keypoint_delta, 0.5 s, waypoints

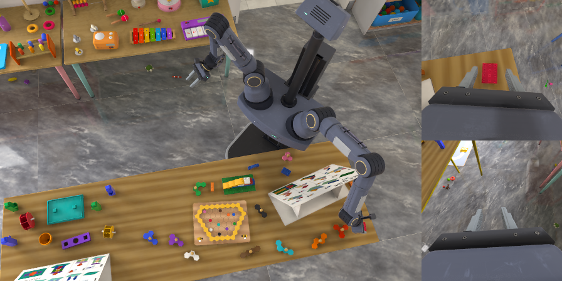R -76 1633 1093, -66 68 -32, -44 0 90, 42. L 825 1749 315, 64 77 -4, -6 0 -100, 64. Base. Camera 2579, 2 91 41, 100 -2 0

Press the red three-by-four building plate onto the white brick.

L500510498503499504498499504 B500500500
